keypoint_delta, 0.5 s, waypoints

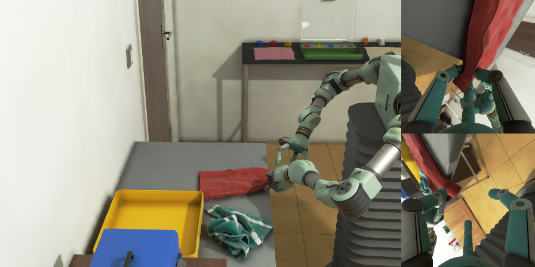R 331 1086 1837, -44 61 -66, 83 56 -4, 87, tips 0 -52 147, 45 25 147, -44 26 147. L 257 1076 1720, -29 62 73, -82 -55 14, 3, tips 0 9 148, 9 -5 149, -8 -4 148. Base. Camera 1891, -1 45 89, 100 2 0

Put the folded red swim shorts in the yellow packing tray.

R485506472494496500508504500t500496500i504502500m496502500 L500500500466478506535524494t500469478i461522462m539521463 B500500500
